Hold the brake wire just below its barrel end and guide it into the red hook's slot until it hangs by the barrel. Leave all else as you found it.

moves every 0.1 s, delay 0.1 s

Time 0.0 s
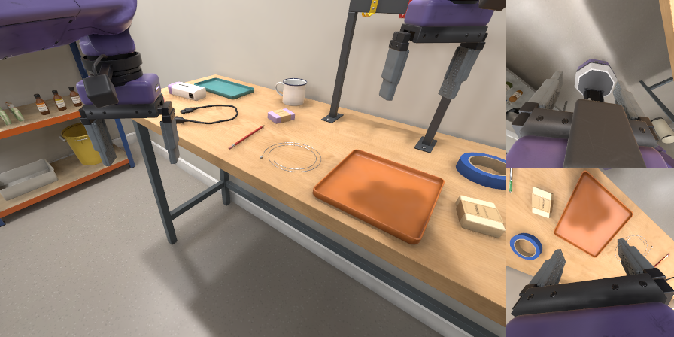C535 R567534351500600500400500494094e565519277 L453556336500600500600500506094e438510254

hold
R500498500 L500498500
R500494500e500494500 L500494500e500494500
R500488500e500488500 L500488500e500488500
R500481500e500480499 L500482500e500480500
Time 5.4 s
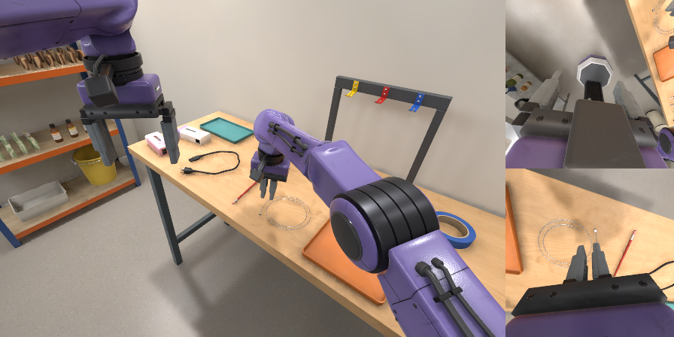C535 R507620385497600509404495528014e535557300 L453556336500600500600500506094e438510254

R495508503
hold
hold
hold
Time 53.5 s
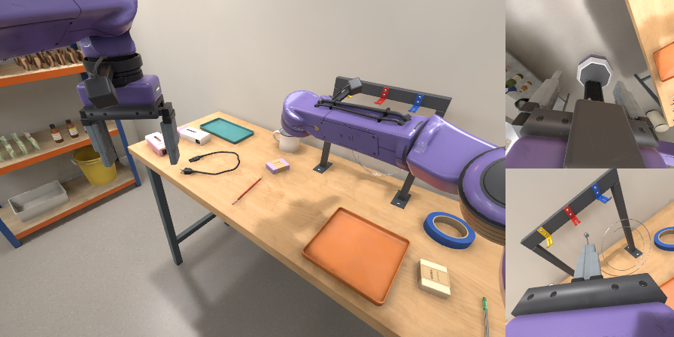C535 R569564400581522555549527417000e569544299 L453556336500600500600500506094e438510254

R519501514492497478500
R515501513494498481500
R513500511495498484500
R510500508496499488500
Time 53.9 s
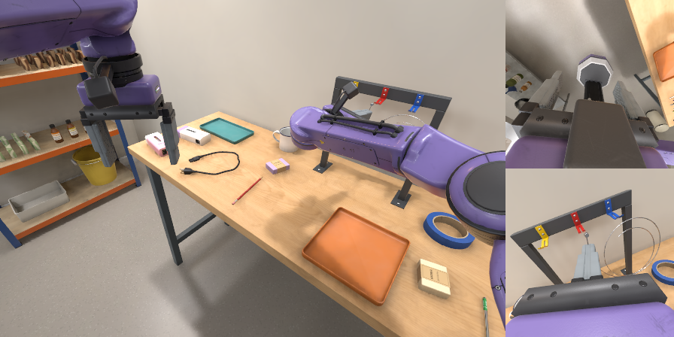C535 R575564405582506556556506417000e568546301 L453556336500600500600500506094e438510254

R507500506497499491500
hold
R501499502
hold
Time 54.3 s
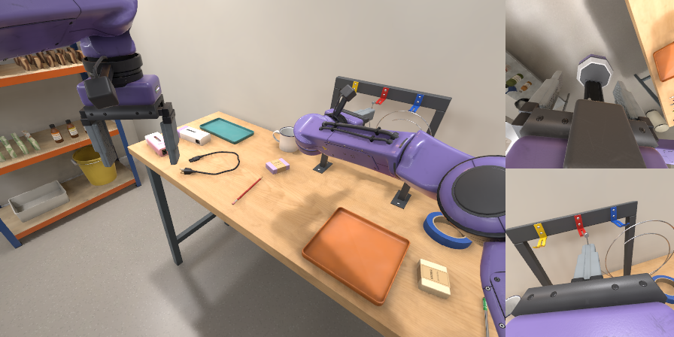C535 R578564407582500557557498418000e567548301 L453556336500600500600500506094e438510254

hold
hold
hold
hold
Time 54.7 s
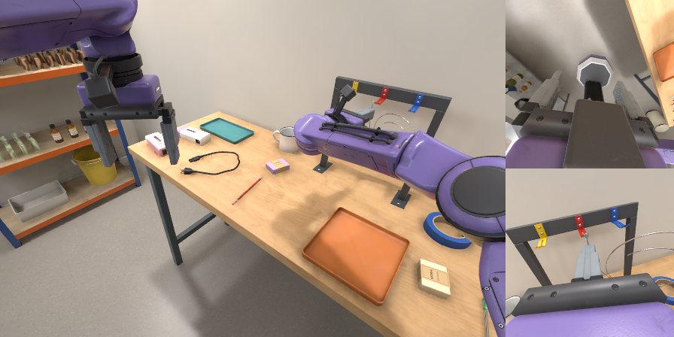C535 R578564407582500557557498418000e567548301 L453556336500600500600500506094e438510254

hold
hold
hold
hold
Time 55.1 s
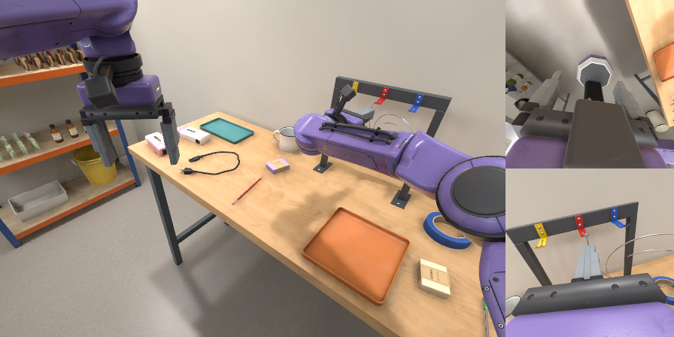C535 R578564407582500557557498418000e567548301 L453556336500600500600500506094e438510254

hold
hold
hold
hold
